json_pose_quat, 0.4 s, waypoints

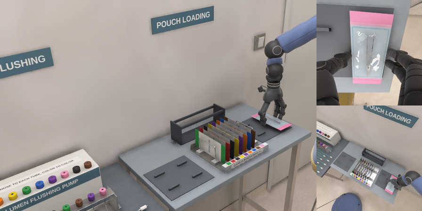R 507 -540 36, -2 -2 -100, -32 -95 3, 84, tips 0 -55 177, 15 52 178, -15 52 178. Base. Camera 21 936 859, 57 -69 -44, -79 -61 -6
{"arm": {"position": [0.507, -0.540, 0.036], "rotation": [0.014, 0.986, -0.164, -0.005], "gripper": 0.084, "thumb": [0.000, -0.055, 0.177], "index": [0.015, 0.052, 0.178], "middle": [-0.015, 0.052, 0.178]}, "base": [0.000, 0.000, 0.000]}

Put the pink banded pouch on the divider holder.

{"arm": {"position": [0.509, -0.537, 0.113], "rotation": [0.014, 0.986, -0.164, -0.006], "gripper": 0.069, "thumb": [0.000, -0.052, 0.176], "index": [0.015, 0.050, 0.178], "middle": [-0.015, 0.050, 0.178]}}
